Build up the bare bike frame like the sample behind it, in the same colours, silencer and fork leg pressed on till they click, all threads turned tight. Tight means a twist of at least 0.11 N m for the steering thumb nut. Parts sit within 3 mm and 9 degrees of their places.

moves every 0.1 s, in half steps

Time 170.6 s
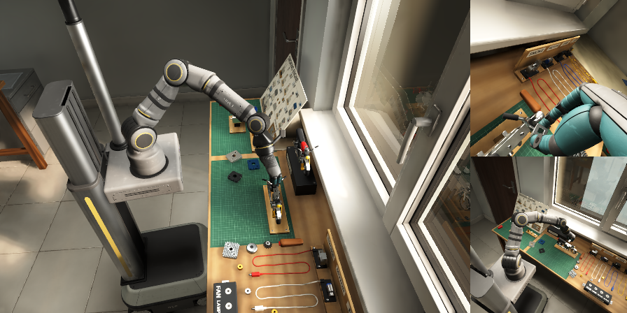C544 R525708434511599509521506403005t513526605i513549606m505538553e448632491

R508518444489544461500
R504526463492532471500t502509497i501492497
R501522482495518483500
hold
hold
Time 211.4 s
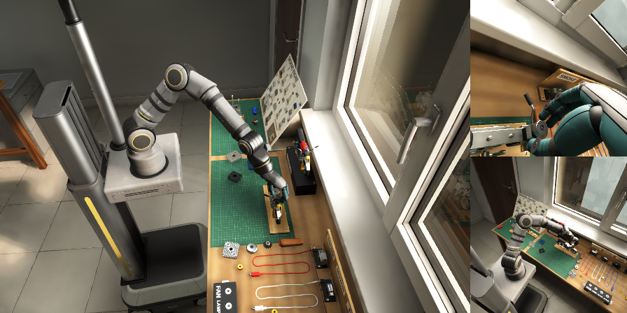C544 R526716428498600501580502440025t513520605i520558605m505558605e450632484

R504490498499394498500
R505488498498394496500e463480366
R505490498500388496500e481506388
R505492498503378497500
R503496497504370498500
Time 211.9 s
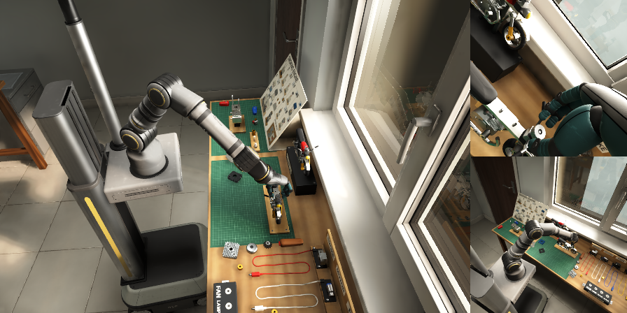C544 R526714428499600499598501519025t513520605i520558605m505558605e443627456

R503498497504364498500
R500502496502364499500
R498508496503364501500
R497510497503378501500
R497512499503400501500
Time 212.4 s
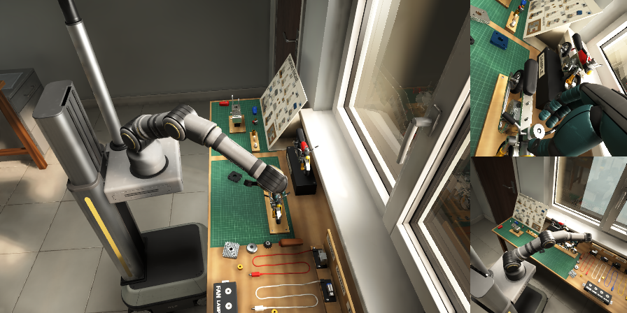C544 R527715428500600500546500589025t513520605i520558605m505558605e453645442

R498508501500434500500
R500504500500466500500
hold
R500498500
hold
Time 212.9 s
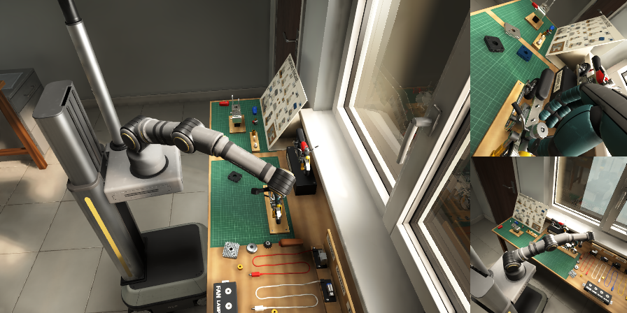C544 R526716428500600500518500598025t513520605i520558605m505558605e458657440

Rt500501500m500499500
Rt500506500i500496500m500495500
hold
Ri500496500m500495500
Rt500504500i500496500m500495500
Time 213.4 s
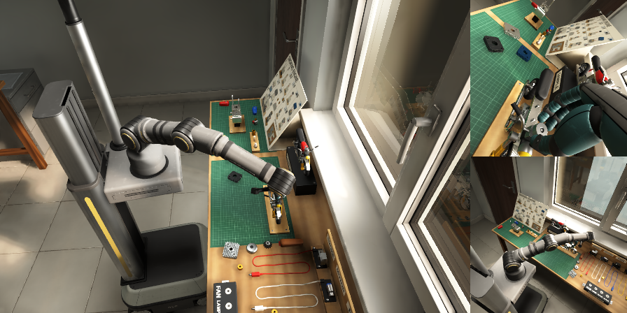C544 R527716428500600500519500598016t513526605i520554605m505553605e458656440

Ri500496500
Rt500503499i500500499m500499499
Rt500508497i500498499m500498498
Rt501513495i499497498m500496497
R501500502500508500500t501512496i499496499
R501498502500522500500t501512496i499495499m500495498
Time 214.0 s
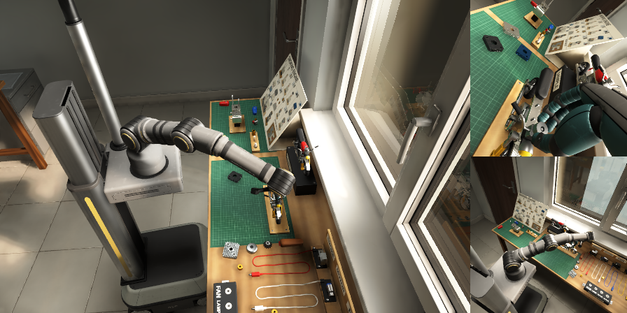C544 R527716427500600500521500598011t513528604i520552604m505551604e458656440

R501498502500544500500t501512496i499494499m500495498
R501498502500566500500
R501498502500580500500
R499498503500586500500t502513496
R499498503500586500500
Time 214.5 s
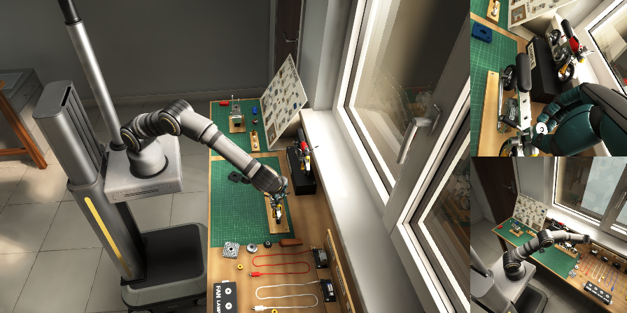C544 R527716427500600500566500575011t512528604i520552605m506550604e451641443

R501498502500588500500
R501498502500588500500
R501498502500588500500
R501498502500588500500
R501500502500586500500
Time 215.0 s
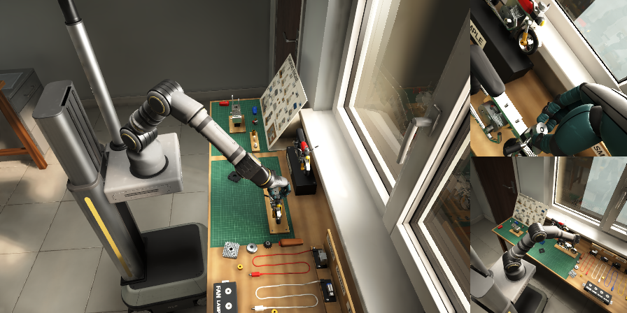C544 R526716428500600501598500520011t512528604i520551605m506550604e444629451

R501500502498586501500
R501500502498588501500
R501500502498588501500
R501502502500588500500
R502502499500586500500e543532638
